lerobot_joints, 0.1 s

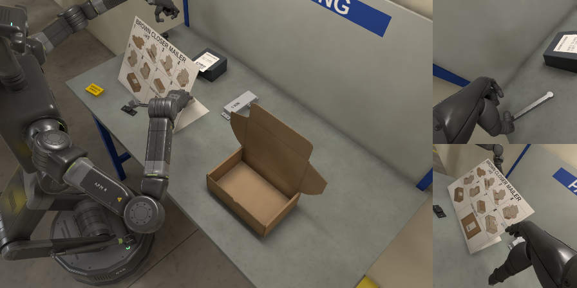R joints 68 64 -49 124 84 -63 9, 435 -170 182, 14 15 -98, 66 72 21, 96, tips 15 -12 123, 21 106 124, 4 106 125, -12 107 121, -28 105 102. L joints 82 44 -57 56 67 -69 3, 670 396 141, 0 0 -100, -100 8 0, 20, tips 17 -22 106, 17 -71 107, 6 -43 74, -10 -40 66, -22 -39 60. Torso joints 278. Base. Camera 129 -960 1107, 31 52 -80, 86 -51 0
{"right_j1.pos": 68.3, "right_j2.pos": 63.7, "right_j3.pos": -49.1, "right_j4.pos": 123.8, "right_j5.pos": 83.6, "right_j6.pos": -62.6, "right_j7.pos": 9.1, "right_grip.pos": 100, "right_thumb_x.pos": 15.5, "right_thumb_y.pos": -11.8, "right_thumb_z.pos": 123.2, "right_index_x.pos": 21.3, "right_index_y.pos": 105.8, "right_index_z.pos": 124.2, "right_middle_x.pos": 3.7, "right_middle_y.pos": 106.4, "right_middle_z.pos": 125.5, "right_ring_x.pos": -12.4, "right_ring_y.pos": 107.1, "right_ring_z.pos": 121.3, "right_little_x.pos": -28.3, "right_little_y.pos": 105.0, "right_little_z.pos": 101.9, "left_j1.pos": 82.3, "left_j2.pos": 43.6, "left_j3.pos": -57.3, "left_j4.pos": 55.8, "left_j5.pos": 67.3, "left_j6.pos": -68.7, "left_j7.pos": 2.8, "left_grip.pos": 21, "left_thumb_x.pos": 16.5, "left_thumb_y.pos": -22.3, "left_thumb_z.pos": 106.2, "left_index_x.pos": 16.8, "left_index_y.pos": -71.1, "left_index_z.pos": 107.2, "left_middle_x.pos": 6.2, "left_middle_y.pos": -43.4, "left_middle_z.pos": 74.4, "left_ring_x.pos": -9.9, "left_ring_y.pos": -40.1, "left_ring_z.pos": 66.3, "left_little_x.pos": -21.6, "left_little_y.pos": -38.9, "left_little_z.pos": 59.8, "t1.pos": 277.9, "forward.pos": 0.0, "left.pos": 0.0, "turn_left.pos": 0.0}

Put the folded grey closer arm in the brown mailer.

{"right_j1.pos": 68.3, "right_j2.pos": 63.7, "right_j3.pos": -49.1, "right_j4.pos": 123.8, "right_j5.pos": 83.6, "right_j6.pos": -62.6, "right_j7.pos": 9.2, "right_grip.pos": 100, "right_thumb_x.pos": 15.4, "right_thumb_y.pos": -11.9, "right_thumb_z.pos": 123.4, "right_index_x.pos": 21.2, "right_index_y.pos": 105.7, "right_index_z.pos": 124.2, "right_middle_x.pos": 3.7, "right_middle_y.pos": 106.2, "right_middle_z.pos": 125.5, "right_ring_x.pos": -12.3, "right_ring_y.pos": 106.8, "right_ring_z.pos": 121.3, "right_little_x.pos": -28.3, "right_little_y.pos": 105.0, "right_little_z.pos": 102.0, "left_j1.pos": 78.2, "left_j2.pos": 42.4, "left_j3.pos": -57.6, "left_j4.pos": 54.3, "left_j5.pos": 65.4, "left_j6.pos": -64.4, "left_j7.pos": 4.1, "left_grip.pos": 21, "left_thumb_x.pos": 16.6, "left_thumb_y.pos": -22.1, "left_thumb_z.pos": 106.3, "left_index_x.pos": 16.5, "left_index_y.pos": -71.1, "left_index_z.pos": 107.2, "left_middle_x.pos": 6.3, "left_middle_y.pos": -43.4, "left_middle_z.pos": 74.5, "left_ring_x.pos": -9.9, "left_ring_y.pos": -40.1, "left_ring_z.pos": 66.6, "left_little_x.pos": -21.2, "left_little_y.pos": -38.4, "left_little_z.pos": 59.4, "t1.pos": 277.9, "forward.pos": 0.0, "left.pos": 0.0, "turn_left.pos": 0.0}
